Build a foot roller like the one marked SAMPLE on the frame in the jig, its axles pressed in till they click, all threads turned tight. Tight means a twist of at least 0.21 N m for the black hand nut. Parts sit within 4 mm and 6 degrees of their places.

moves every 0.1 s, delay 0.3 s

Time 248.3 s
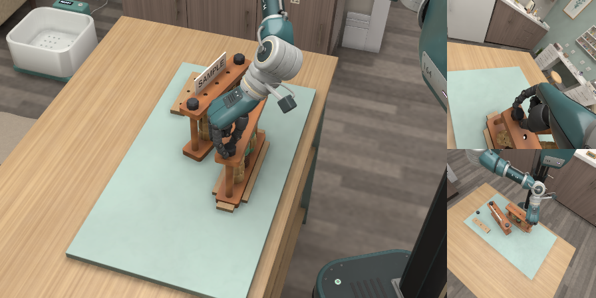C546 R498718459499600500404499472003t500533624i530558625m507545569r490542561l478541556e525650547

Rt510505499i494494497
Rt511505499i493494497
Rt512506498i493493497
Rt512507498i494492497
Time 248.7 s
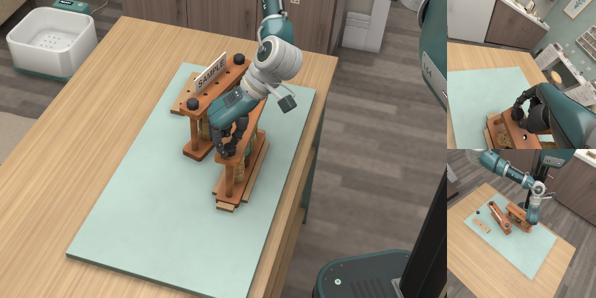C546 R498718459499600500404499472005t502531625i528559626m507545569r490542561l478541556e525650547

Ri495491497
Rt509510497i496491497
Rt504499500i497501500
Rt502496500i499504500
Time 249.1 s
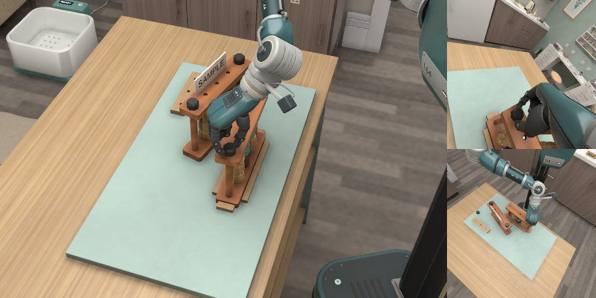C546 R498718459499600500404499472012t510527625i519563626m507545569r490542561l478541556e526650547

Rt501496500i500505500
Rt497497500i504503500
Rt490501500i510499500
Rt485505500i514495500
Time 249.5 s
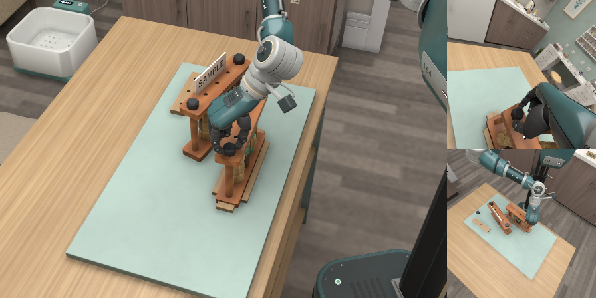C546 R498718459499600500404499472016t514524625i515566626m507545569r490542561l478541556e526650547

Rt486508500i513492500
Rt494508499i506492499
Rt502510499i498491498
Rt508511499i494490497
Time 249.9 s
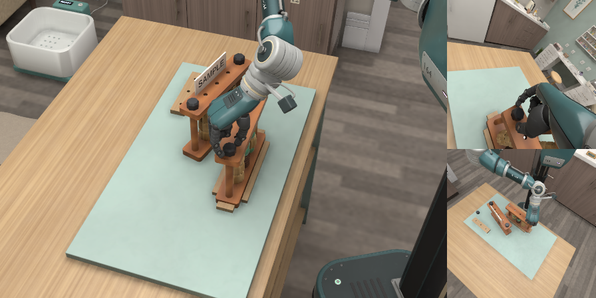C546 R498718459499600500404499472015t502525625i528565626m507545569r490542561l478541556e525650547

Rt509506500i494492498
hold
Rt509505500i495493498
Rt509505499i494493497
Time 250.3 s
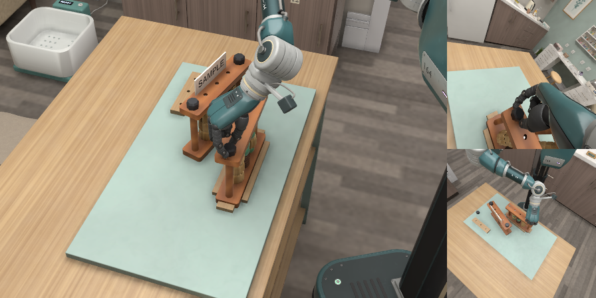C546 R498718459499600500404499472003t500533624i529558625m507545569r490542561l478541556e525650547

Rt510505499i493494497
Rt511506498i493493497
Rt512507498i494493497
Ri495492497
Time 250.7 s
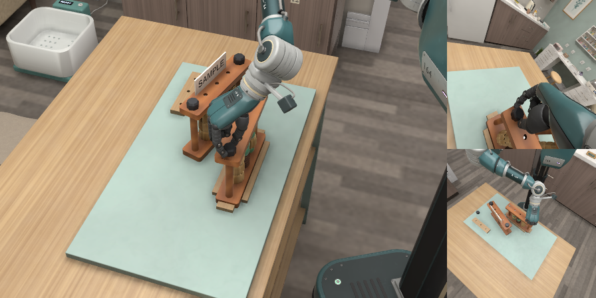C546 R498718459499600500404499472007t503530625i526560626m507545569r490542561l478541556e525650547

Rt510510497i496491497
Rt504500500i496500500
Rt503497500i498503500
Rt502496500i500505500
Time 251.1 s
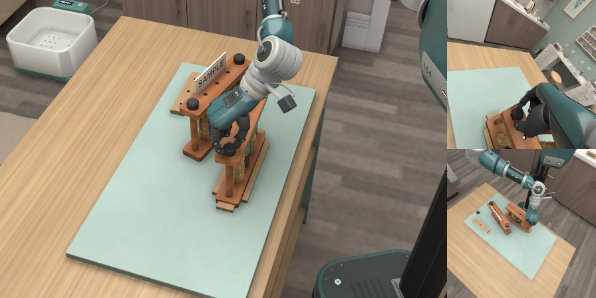C546 R498718459499600500404499472012t511527625i518563626m507545569r490542561l478541556e526650547

Rt499497500i502503500
Rt492499500i507501500
Rt486503500i512496500
Rt485507500i514493500
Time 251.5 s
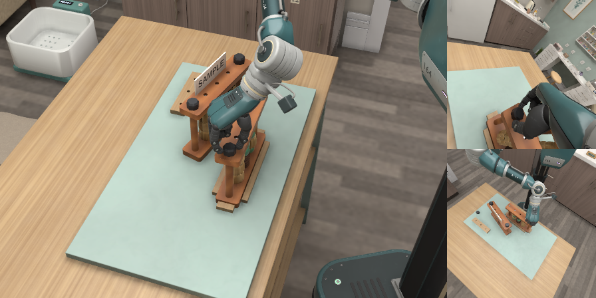C546 R498718459499600500404499472017t515523625i515567626m507545569r490542561l478541556e525650547

Rt491508500i510492500
Rt499509499i502492499
Rt506511499i495490498
Rt508511499i493490497
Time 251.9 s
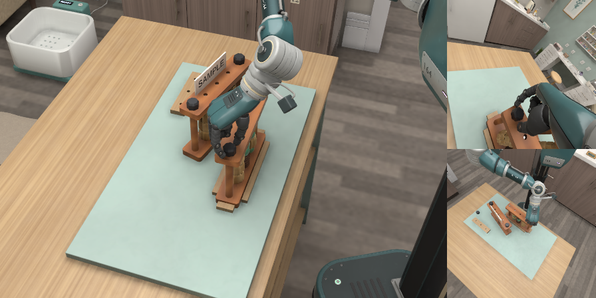C546 R498718459499600500404499472012t499526625i530563626m507545569r490542561l478541556e525650547

Rt509505500i495493498
Ri495493498
Rt510504499i495494497
Rt510505499i494494497
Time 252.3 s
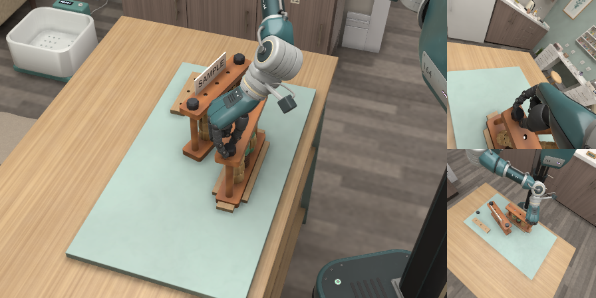C546 R498718459499600500404499472002t500534625i529558626m507545569r490542561l478541556e525650547

Rt510505498i493493496
Rt511506498i493493497
Rt511508498i494492497
Rt510509498i495491498
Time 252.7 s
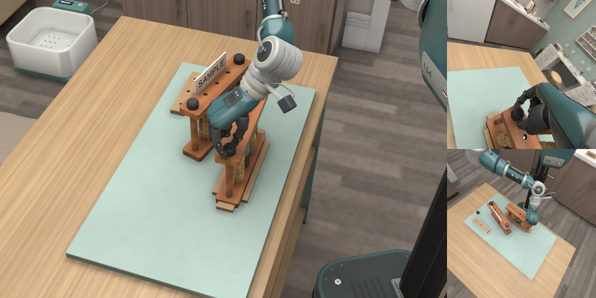C546 R498718459499600500404499472008t505530625i525561626m507545569r490542561l478541556e526650547

hold
Rt503499500i497501500
Rt502496499i499504499
Rt500496499i500504499
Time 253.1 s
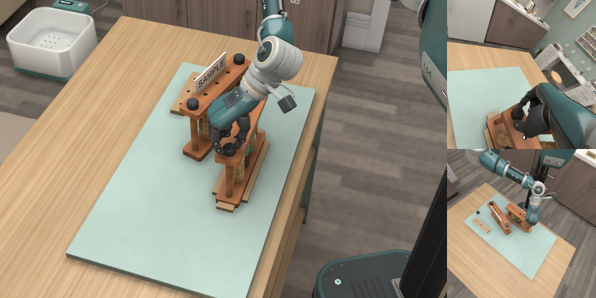C546 R498718459499600500404499472012t512526625i517564626m507545569r490542561l478541556e526650547

Rt496498500i505503500
R501500499t489501500i511499500
Rt485506500i514494500
Rt487508500i512492500
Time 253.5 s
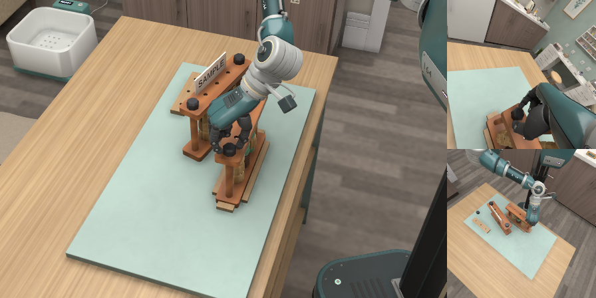C546 R498718459499600500404499472018t514523624i516567626m507545569r490542561l478541556e525650547

Rt495509500i504492500
Rt504510500i498491499
Rt509511499i494489497
Rt509506500i494492498
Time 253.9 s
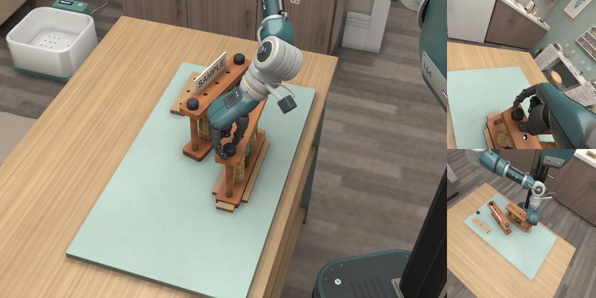C546 R498718459499600500404499472010t498528625i532561626m507545569r490542561l478541556e525650547

hold
Rt509504499i494494497
Rt509505499i494494497
Rt511505499i494494497
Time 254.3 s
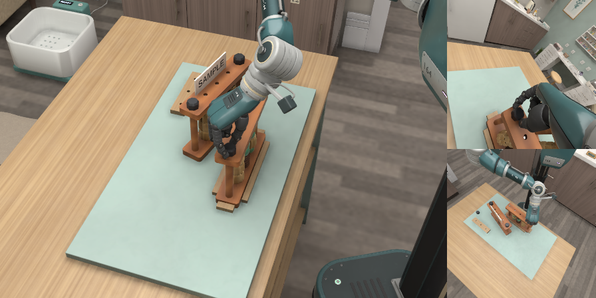C546 R498718459499600500404499472003t501533625i529558626m507545569r490542561l478541556e525650547

Rt511506498i494493497
Rt511507498i494493497
Rt510509498i494492497
Rt509510498
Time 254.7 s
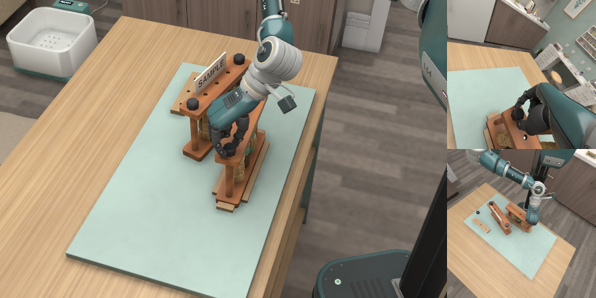C546 R498718459499600500404499472009t506529625i524561626m507545569r490542561l478541556e525650547

Rt504500500i496501500
Rt502497500i498503500
Rt501496500i499505500
Rt498497500i503503500
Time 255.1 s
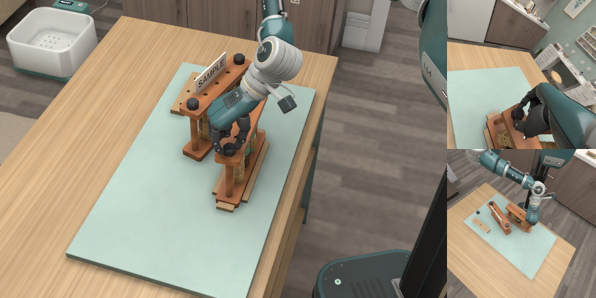C546 R498718459499600500404499472013t513526625i516563626m507545569r490542561l478541556e525650547

Rt491500500i509500500
Rt486504500i514496500
Rt486508499i514493499
Rt492508499i507492499
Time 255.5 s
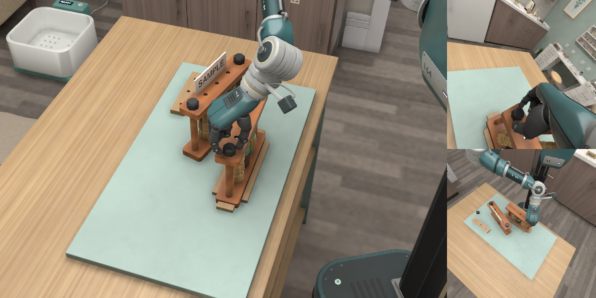C546 R498718459499600500404499472019t513522625i517568626m507545569r490542561l478541556e525650547

Rt501509500i500491499
Rt507510500i495490499
Rt508510499i494490498
Rt509506500i495493498
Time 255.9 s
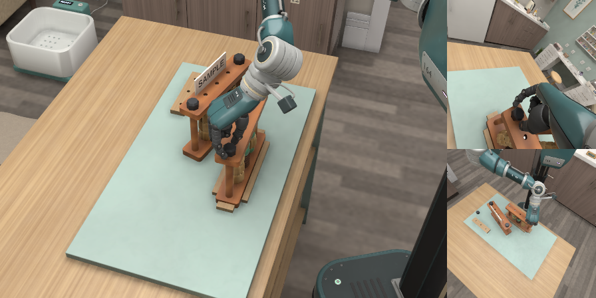C546 R498718459499600500404499472007t498530624i531560625m507545569r490542561l478541556e525650547

Ri495493497
Rt510505499i494494497
Rt510505499i493494497
Rt511506498i493494497
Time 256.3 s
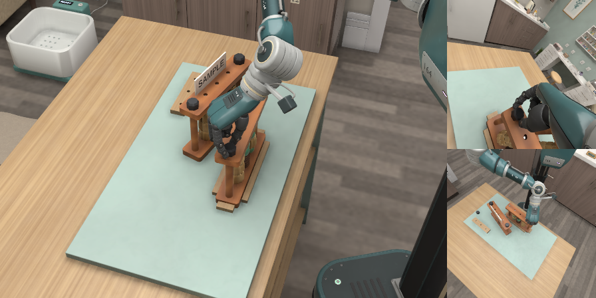C546 R498718459499600500404499472004t501532625i529558626m507545569r490542561l478541556e525650547

Rt511507498i493493497
Rt511508497i494492497
Rt510509497i495491497
hold
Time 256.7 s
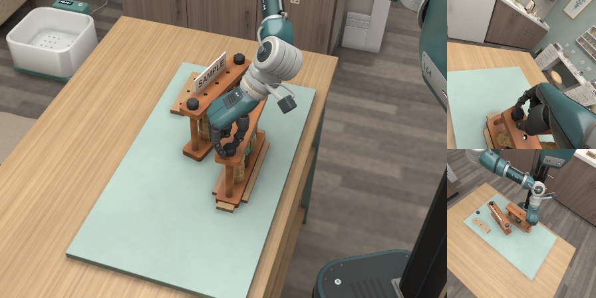C546 R498718459499600500404499472010t507528625i523562626m507545569r490542561l478541556e525650547

Rt502498500i498502500
Rt501496500i500505500
Rt499496500i501505500
Rt494498500i506502500
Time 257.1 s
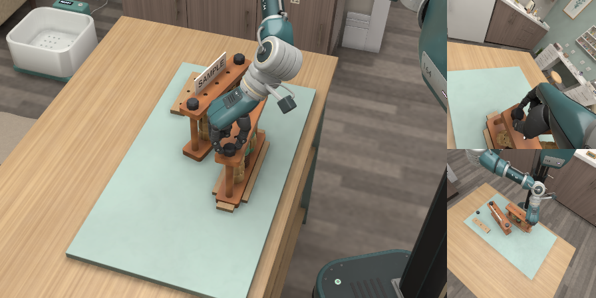C546 R498719459499600500404499472013t515526625i515563626m507545569r490542561l478541556e525650547

Rt488503500i512498500
Rt485507500i514494500
Rt489509500i510492500
Rt497509500i503492499
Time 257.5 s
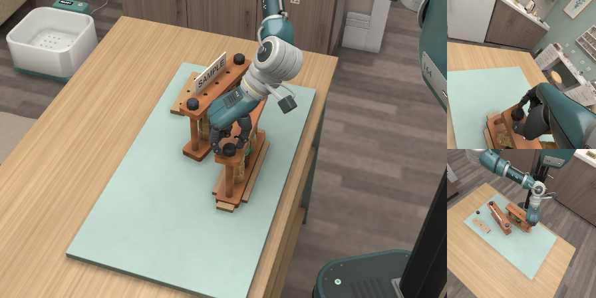C546 R498718459499600500404499472019t511522625i519568626m507545569r490542561l478541556e525650547

Rt505510499i497490498
Rt508510499i494489497
Rt509506500i495492498
Ri494493498
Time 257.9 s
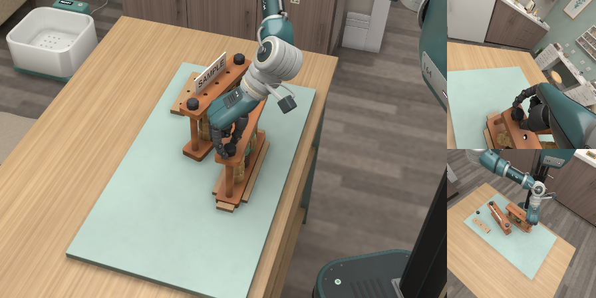C546 R498718459499600500404499472005t499532625i531559626m507545569r490542561l478541556e525650547

Rt509505500i494494498
Rt510505499i494494497
Rt511505498i494493497
Rt511506498i493493497
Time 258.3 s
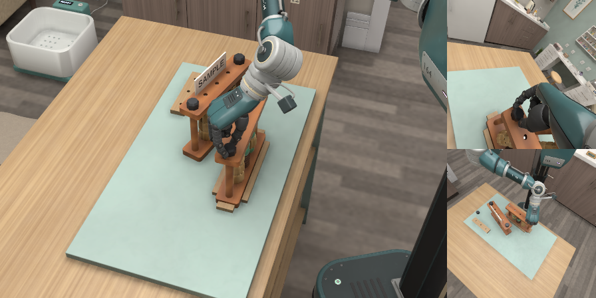C546 R498718459499600500404499472004t502532625i528559626m507545569r490542561l478541556e525650547

Rt511508498i493493497
Rt510509498i494492497
hold
Rt503499500i497501500
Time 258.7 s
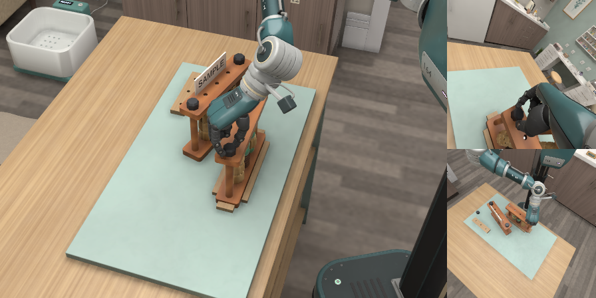C546 R498718459499600500404499472011t508527625i522562626m507545569r490542561l478541556e525650547

Rt502496499i499504500
Rt501496499i499505500
Rt497497500i504503500
Rt490501500i510500500
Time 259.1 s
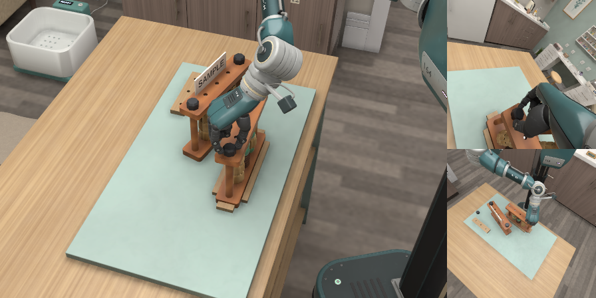C546 R498718459499600500404499472014t513525625i515564626m507545569r490542561l478541556e525650547

Rt485505500i514495500
Rt486508500i513492500
Rt494508500i506492499
Rt502510500i498491499
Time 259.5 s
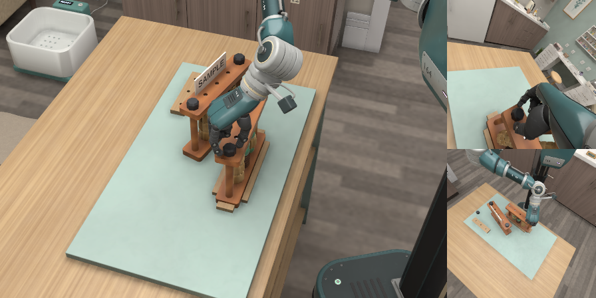C546 R498718459499600500404499472018t508523625i523567626m507545569r490542561l478541556e525650547

Rt508511499i494490497
Rt509507500i494492498
Rt509505500
Ri495493498
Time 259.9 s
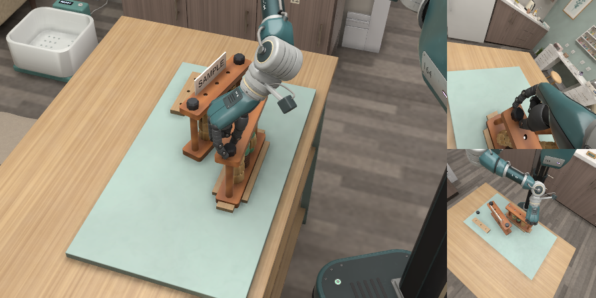C546 R498718459499600500404499472004t500532625i530558626m507545569r490542561l478541556e525650547

Rt510505499i495493497
Rt511505498i494493497
Rt512506498i493493497
Rt512507498i493493497
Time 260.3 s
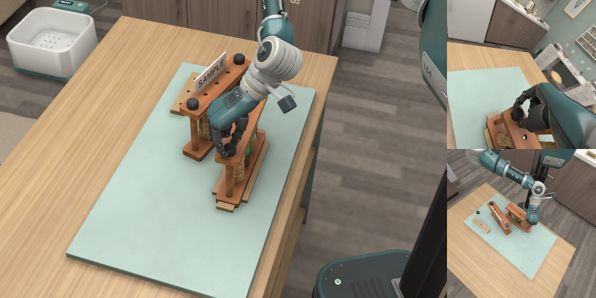C546 R498718459499600500404499472005t502531625i528559626m507545569r490542561l478541556e525650547

Rt511508498i494492497
Rt509510498i495491497
Rt504500500i496500500
Rt502498500i498503500
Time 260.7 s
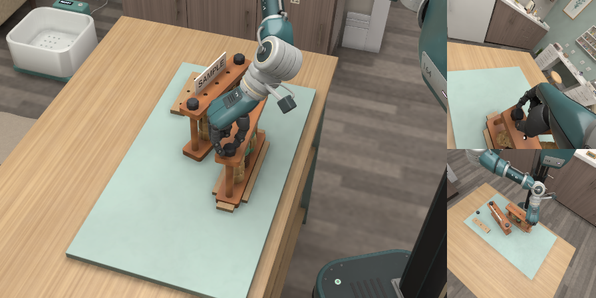C546 R498718459499600500404499472011t509527625i520563626m507545569r490542561l478541556e525650547

Rt502496500i500505500
Rt499497499i502503499
Rt493499500i508501500
Rt486503500i513497500
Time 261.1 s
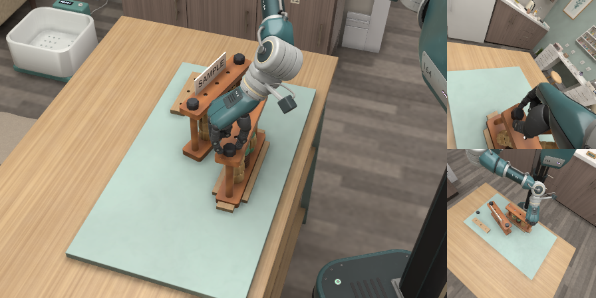C546 R498718459499600500404499472015t514524625i515566626m507545569r490542561l478541556e525650547

Rt485507500i514493500
Rt491508500i509492500
Rt499509499i501491499
Rt506510499i495490498
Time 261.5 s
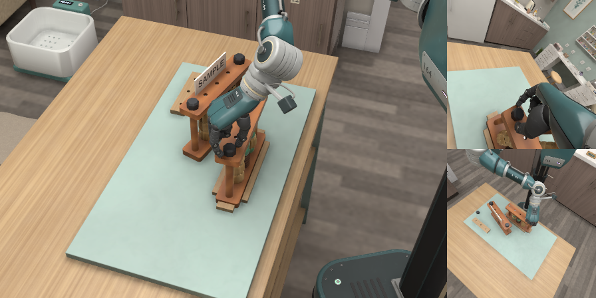C546 R498718459499600500404499472016t504524625i526566626m507545569r490542561l478541556e525650547

Rt508510499i493490497
Rt509506500i495493498
Ri495493498
Rt509505499i495493497
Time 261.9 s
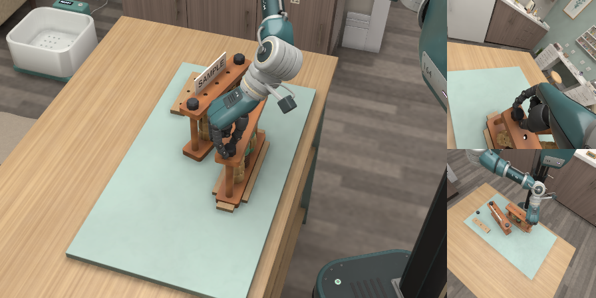C546 R498718459499600500404499472003t500533624i529558626m507545569r490542561l478541556e525650547

Rt510505499i494494497
Rt511506499i493493497
Rt512507498i493493497
Rt512508498i494492497
Ri495491497
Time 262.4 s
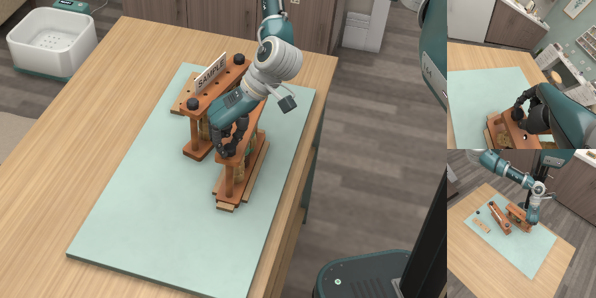C546 R498718459499600500404499472007t503530625i526560626m507545569r490542561l478541556e525650547

Rt509510497i497491497
Rt503499500i497502500
Rt502496500i499505500
Rt500496500i500504500
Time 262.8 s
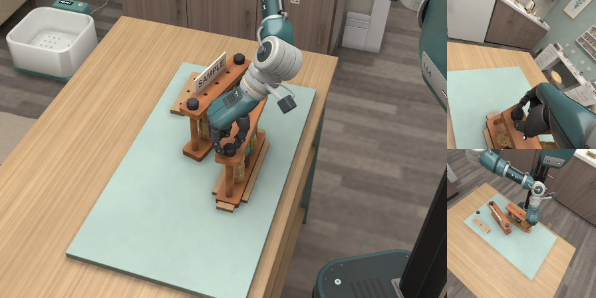C546 R498718459499600500404499472012t511526625i518563626m507545569r490542561l478541556e525650547

Rt495498500i505502500
Rt489502500i511498500
Rt485506500i514494500
Rt487508500i512493500
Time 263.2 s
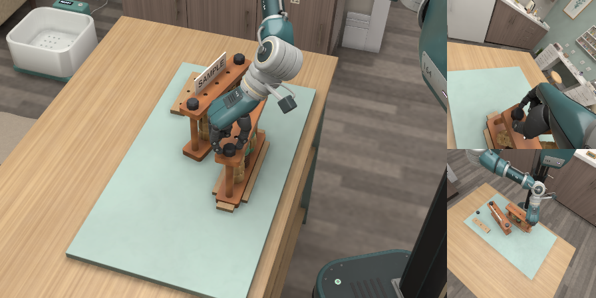C546 R498718459499600500404499471018t514523625i515567626m507545569r490542561l478541556e525650547

Rt496508499i505492499
Rt504510499i498491498
Rt509511499i494489497
Rt509506500i494492498
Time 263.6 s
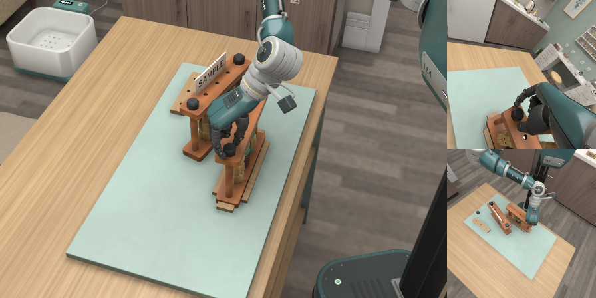C546 R498718459499600500404499472012t499527625i530563626m507545569r490542561l478541556e525650547

Ri495493498
Rt509505500i495494498
Rt510505499i494494497
Rt511505498i493494497
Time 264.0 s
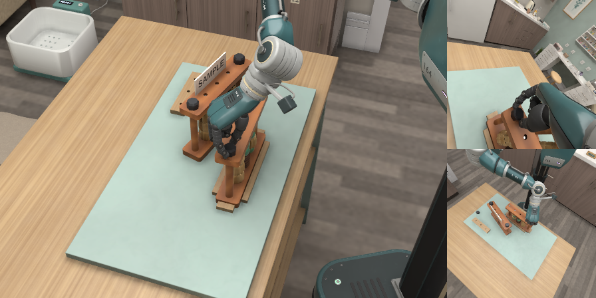C546 R498718459499600500404499472003t501533625i529557626m507545569r490542561l478541556e525650547

Rt512506498i493494497
Rt511507498i493493497
Rt511509498i495492497
R502500499i496491497
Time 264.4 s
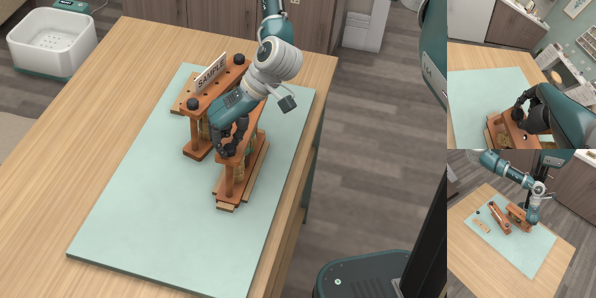C546 R498718459499600500404499472008t504529625i525560626m507545569r490542561l478541556e525650547

Rt504500500i497501500
Rt503497500i498503500
Rt502496499i500505500
Rt498497500i503503500
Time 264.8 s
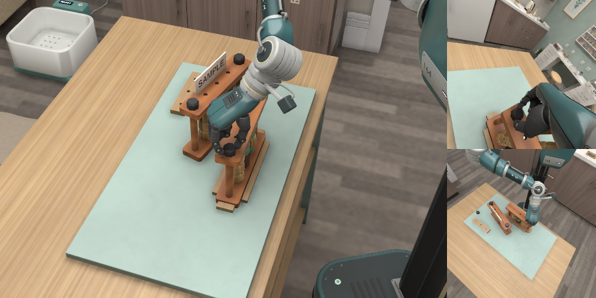C546 R498718459499600500404499472012t512526625i517563626m507545569r490542561l478541556e525650547

Rt491500500i509500500
Rt485504500i513496500
Rt485508500i513493500
Rt492508500i507492500
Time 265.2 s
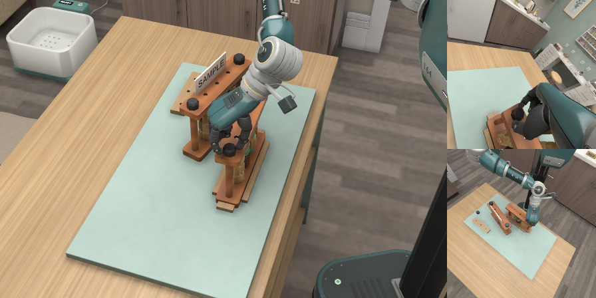C546 R498719459499600500404499472018t514523624i516568626m507545569r490542561l478541556e525650547

Rt501509500i500491499
Rt508511499i495490498
Rt509510499i494490497
Rt509505500i495493498
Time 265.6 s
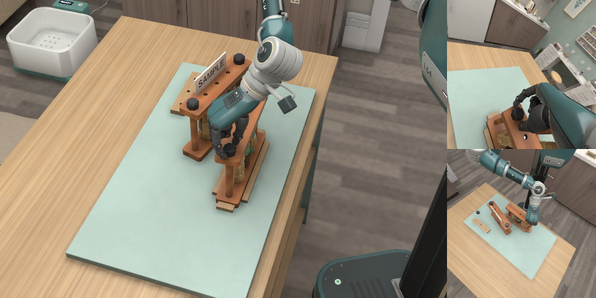C546 R498719459499600500404499472010t497528625i531561626m507545569r490542561l478541556e525650547

Rt509505500i495493498
Rt509505499i494494497
Rt510505499i493494497
Rt511506498i493493497
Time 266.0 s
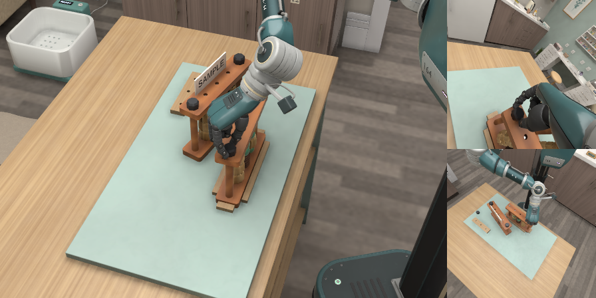C546 R498719459499600500404499472003t501533625i529558626m507545569r490542561l478541556e525650547

Rt511507498i493493497
Rt510508497i494492497
Rt510509497
Ri498491497
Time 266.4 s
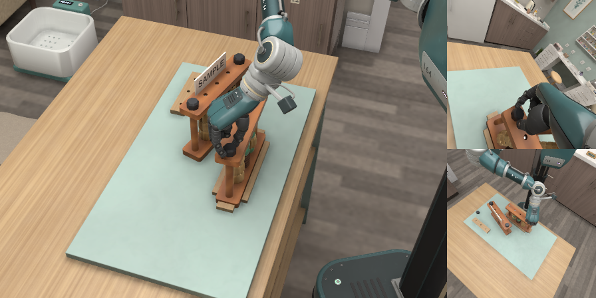C546 R498719459499600500404499472009t506529625i523561626m507545569r490542561l478541556e525650547

Rt503499500i498502500
Rt502496500i499505500
Rt500496500i501505500
Rt494498500i506502500
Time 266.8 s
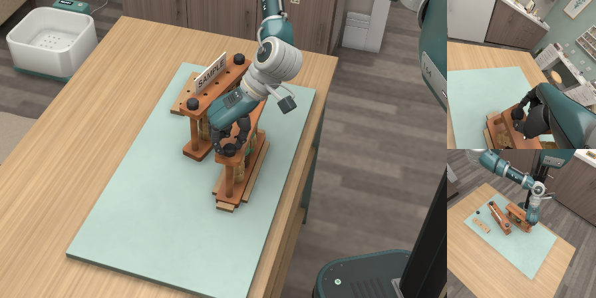C546 R498719459499600500404499472013t514526625i516563626m507545569r490542561l478541556e525650547

Rt487503500i512498500
Rt484507500i514493500
Rt489509500i510492500
Rt497509500i503492499
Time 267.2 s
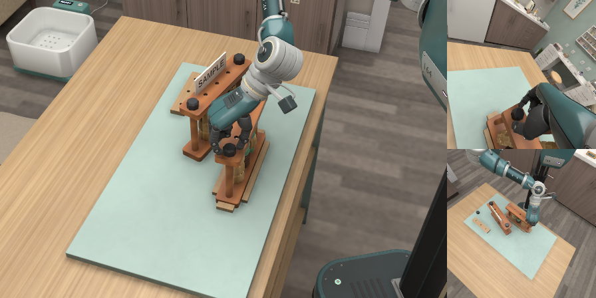C546 R498718459499600500404499472019t513522625i517568626m507545569r490542561l478541556e525650547

Rt505510499i496490498
Rt509510499i494489497
Rt509505500i495492498
Ri495493498
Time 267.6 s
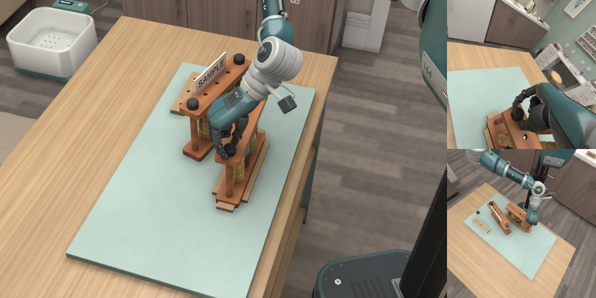C546 R498719459499600500404499472007t498530625i531560626m507545569r490542561l478541556e525650547

Rt509504499i494494497
Rt510505499i494494497
Rt511505498i493494497
Rt511506498i493493497
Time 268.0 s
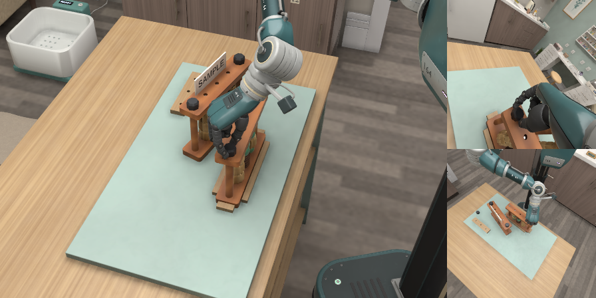C546 R498719459499600500404499472004t501532625i529558626m507545569r490542561l478541556e525650547

Rt511507498i493493497
Rt510509498i495491497
Rt509510498
Rt504499500i498501500
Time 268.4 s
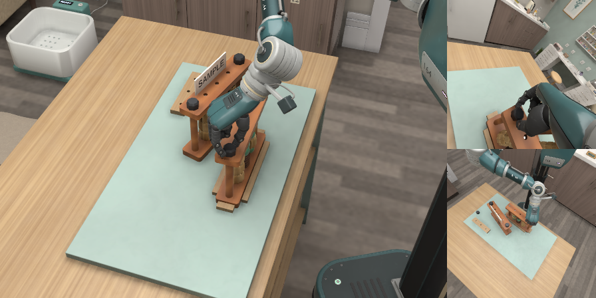C546 R498719459499600500404499472010t507528625i522562626m507545569r490542561l478541556e525650547

Rt502497500i499504500
Rt501496500i499505500
Rt496497500i503503500
Rt490500500i510499500
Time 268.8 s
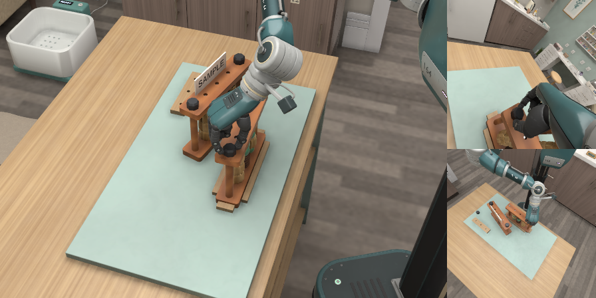C546 R498719459499600500404499472013t514526625i516564626m507545569r490542561l478541556e525650547

Rt485505500i514495500
Rt486508500i513492500
Rt494509499i506492499
Rt502510499i498491498
